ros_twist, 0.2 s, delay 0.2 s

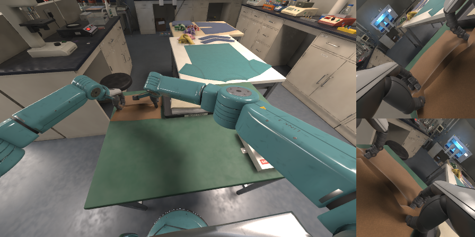R 676 42 815, 1 0 -100, 100 6 1, 23, tips 16 30 123, 21 57 124, 4 79 125. L 687 229 814, 1 0 -100, -99 15 -1, 22, tips 16 -32 123, 21 -62 124, 4 -75 125. Base. Head -8 50. Camera 184 -11 1263, 64 -9 -77, -14 -99 0

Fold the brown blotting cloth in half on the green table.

right_twist: {linear: {x: 0.000, y: 0.000, z: 0.000}, angular: {x: 0.00, y: 0.00, z: 0.00}}
right_gripper: {position: 0.026}
right_thumb: {thumb_x: 0.000, thumb_y: 0.000, thumb_z: 0.000}
right_index: {index_x: 0.000, index_y: 0.000, index_z: 0.000}
right_middle: {middle_x: 0.000, middle_y: 0.000, middle_z: 0.000}
left_twist: {linear: {x: 0.000, y: 0.000, z: 0.006}, angular: {x: 0.00, y: 0.00, z: 0.00}}
left_gripper: {position: 0.026}
left_thumb: {thumb_x: 0.000, thumb_y: 0.009, thumb_z: 0.002}
left_index: {index_x: 0.000, index_y: 0.000, index_z: 0.000}
left_middle: {middle_x: 0.000, middle_y: 0.000, middle_z: 0.000}
cmd_vel: {linear: {x: 0.000, y: 0.000}, angular: {z: 0.00}}
head: {pan: 0.00, tilt: 0.00}
